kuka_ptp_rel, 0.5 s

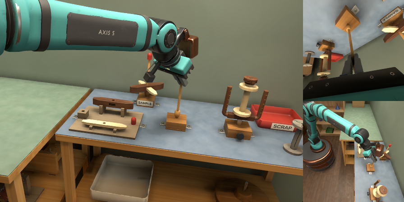R joints 54 23 75 0 39 0, 637 -790 169, 40 -55 -73, 81 59 0, 7. Camera -91 -510 453, 88 -22 -43, -20 -98 8

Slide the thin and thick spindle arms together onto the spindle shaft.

PTP_REL {A1 0.07, A2 -0.05, A3 0.14, A4 0.15, A5 -0.06, A6 -0.12}
GRIP(24.0)
